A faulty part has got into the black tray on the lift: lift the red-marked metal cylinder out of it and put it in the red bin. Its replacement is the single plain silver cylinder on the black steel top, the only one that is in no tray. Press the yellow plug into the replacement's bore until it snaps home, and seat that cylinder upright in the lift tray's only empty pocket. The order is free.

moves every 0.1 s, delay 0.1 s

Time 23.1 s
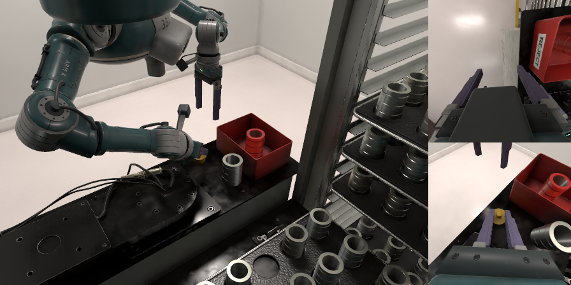C538 R494646426526567570594500465023e435578363 L498639463498599490557493418080e502593523

hold
R500500500499501500477
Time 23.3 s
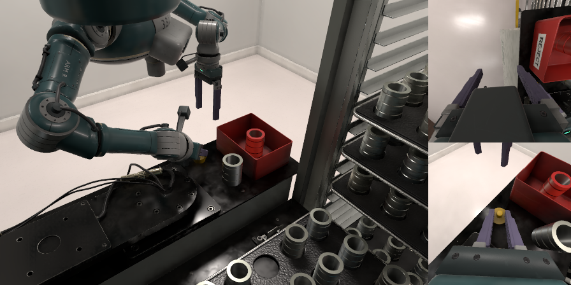C538 R494646426526567570594500465023e435578363 L498639463498599490557493418080e502593523

hold
R500500500500500500500
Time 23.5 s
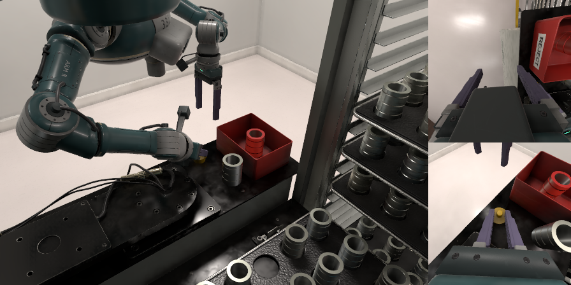C538 R494646426526567569593500464022e435578363 L498639463498599490557493418080e502593523

hold
hold
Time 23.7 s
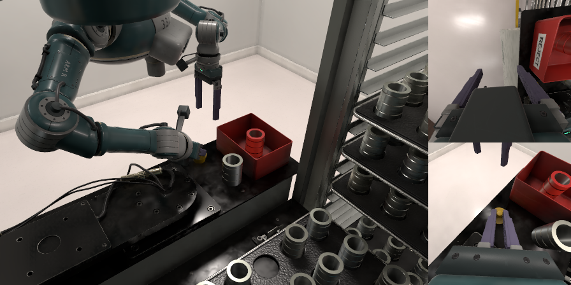C538 R494646426526567569593500464012e435578363 L498639463498599490557493418080e502593523

hold
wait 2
R502490499
